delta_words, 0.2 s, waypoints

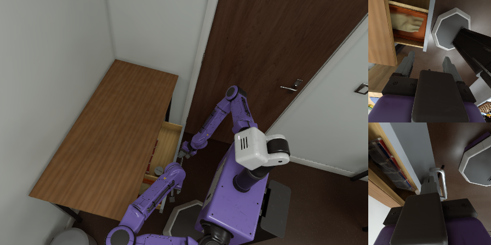R 153 1290 631, -46 89 -4, 86 43 -27, 1. L 83 1103 349, -1 100 0, 98 1 -21, 74. Base. Camera 1365, 11 82 56, 99 -14 0

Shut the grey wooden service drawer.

R left 26 away 6 tipleft 1 open 5 L right 0 tipaway 0 B500500500
